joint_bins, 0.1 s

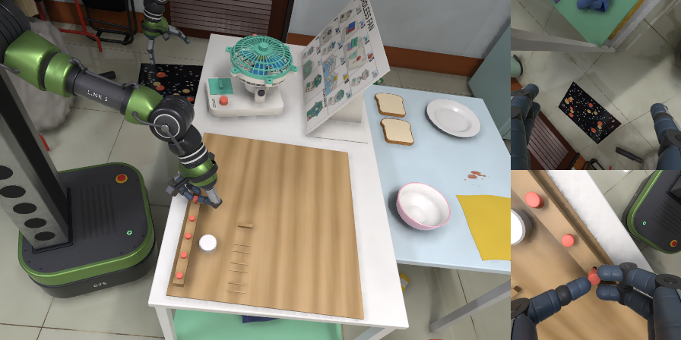R joints 31 -12 90 -20 -45 -147, 358 -413 838, -3 5 -100, -58 81 6, 5, tips 0 -14 129, 12 10 131, -12 7 130. L joints 14 1 62 0 -80 1, 420 307 749, 37 11 -92, -89 -25 -39, 126, tips 0 75 145, 12 -74 147, -12 -74 147. Torso joints 806. Base. Camera 258 -885 1578, 28 55 -79, 94 -32 11

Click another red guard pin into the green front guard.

128 128 131 129 125 127 4 128 128 128 128 128 128 128 128 128 128 128 128 128 128 128 255 128 128 128 128 128 128 128 128 128 128 128 128 128
